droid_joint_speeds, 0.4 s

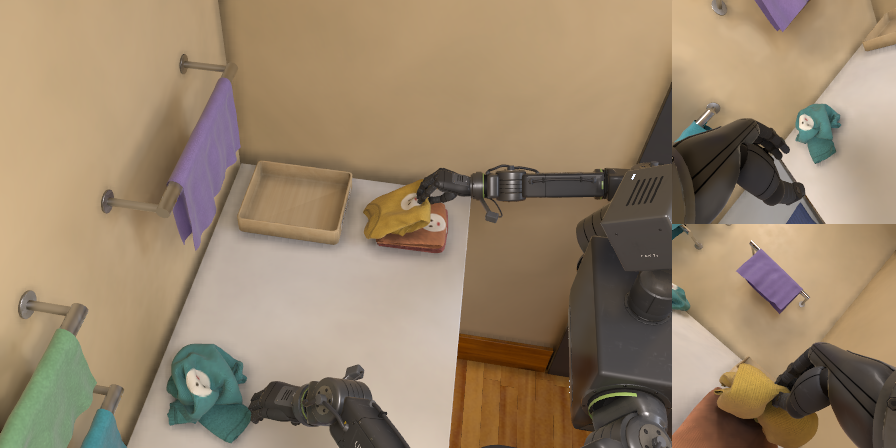R joints 123 127 -140 119 13 0 49, 419 -454 923, 69 4 -72, 72 3 69, 0, tips 10 30 104, 18 41 105, 3 43 107, -11 40 103, -24 40 92. L joints 115 47 -120 105 65 -43 58, 596 169 1003, 13 -4 -99, -96 26 -14, 40, tips 13 -13 105, 18 -65 106, 3 -66 106, -11 -66 102, -23 -68 92. Torso joints 694. Base. Camera 395 707 2121, 13 -65 -75, -98 -19 0

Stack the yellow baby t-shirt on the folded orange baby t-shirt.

[-0.01, 0.14, -0.09, -0.05, -0.06, 0.14, -0.08, 1.00, 0.000, 0.000, 0.000, 0.000, 0.000, 0.000, 0.000, 0.000, 0.000, 0.000, 0.000, 0.000, 0.000, 0.000, 0.000, 0.00, 0.00, 0.00, 0.00, 0.00, 0.00, 0.00, 0.50, 0.000, 0.000, 0.000, 0.000, 0.000, 0.000, 0.000, 0.000, 0.000, 0.000, 0.000, 0.000, 0.000, 0.000, 0.000, 0.000, 0.000, 0.000, 0.000]
